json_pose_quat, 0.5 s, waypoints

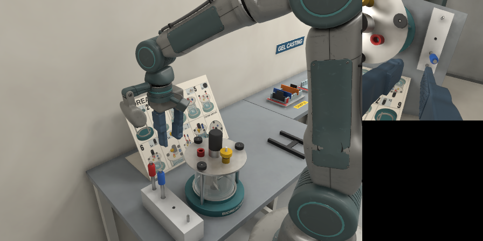R 433 110 264, -1 -1 -100, 6 100 -1, 32. Base. Camera -100 491 698, 67 -56 -49, -66 -75 -4
{"arm": {"position": [0.433, 0.110, 0.264], "rotation": [0.003, -0.032, -0.999, 0.003], "gripper": 0.032}, "base": [0.000, 0.000, 0.000]}

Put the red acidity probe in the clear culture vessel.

{"arm": {"position": [0.476, 0.151, 0.192], "rotation": [-0.001, 0.000, -1.000, -0.001]}}
